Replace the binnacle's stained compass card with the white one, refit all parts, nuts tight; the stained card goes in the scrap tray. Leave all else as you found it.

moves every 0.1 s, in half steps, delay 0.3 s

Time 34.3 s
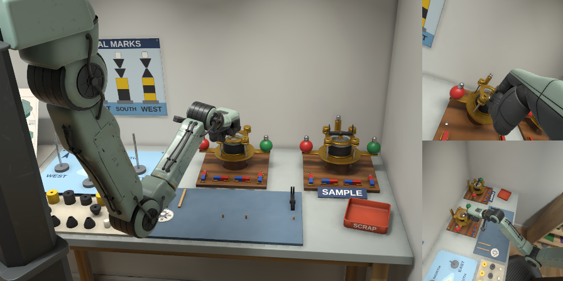C527 R498684599507594534547467582000t528553597i524558649m508552590r487549580e441674486

hold
hold
hold
hold
hold
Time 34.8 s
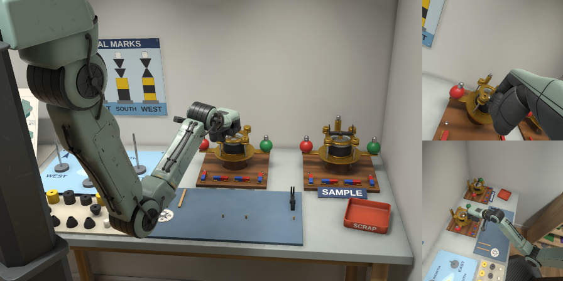C527 R498684599507594534547467582000t528553597i524558649m508552590r487549580e441674486

hold
hold
R497498501
hold
R500500500
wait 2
R510500514
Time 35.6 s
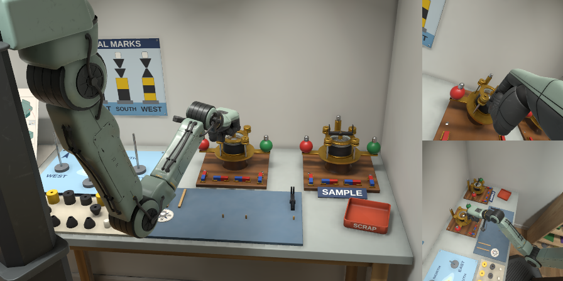C527 R498684599507594534547467582000t528553597i524558649m508552590r487549580e441674486

R518498530
R509498538
R492500538
R479500528
R468500518
R463500503i500497499
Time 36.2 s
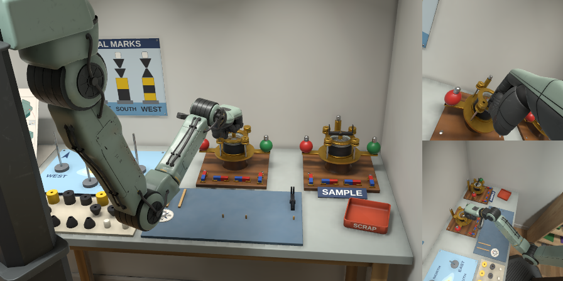C527 R500684606507594534547467582000t528553597i523559649m508552590r487549580e444672491

R459500489
R472500472i500495498
R489500462
R512502464
R531500473
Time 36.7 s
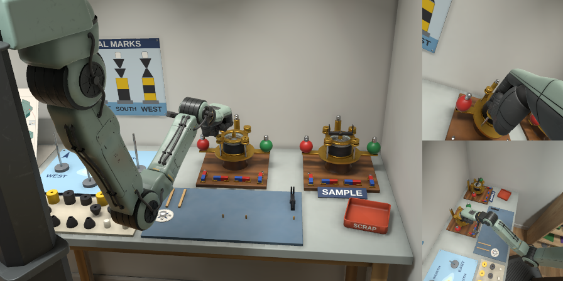C527 R491684606508594534547467582000t528553597i523557649m508552590r487549580e440674489

R544502495
R545500517
R524502533i499502501
R502502541i499502501
R495500541i499503501
